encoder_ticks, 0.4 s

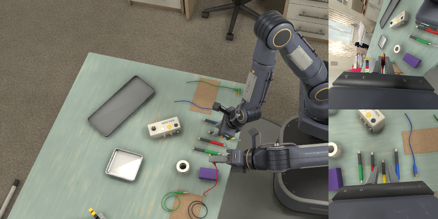R joints 72 15 19 130 -99 34 132, 196 -523 821, -8 -49 -87, -99 15 0, 28. L joints -42 101 76 32 120 -34 -107, 373 -514 951, -6 -90 -43, -26 43 -86, 10. Torso joints 458. Camera 948 -432 2313, -47 -18 -86, -17 98 -11
2869,2217,2263,3525,924,2435,3546,28,1569,3198,2918,2415,3416,1658,828,10,458

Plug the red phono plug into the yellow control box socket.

2921,2164,2235,3412,1182,2321,3112,45,1568,3199,2918,2413,3416,1657,827,0,458
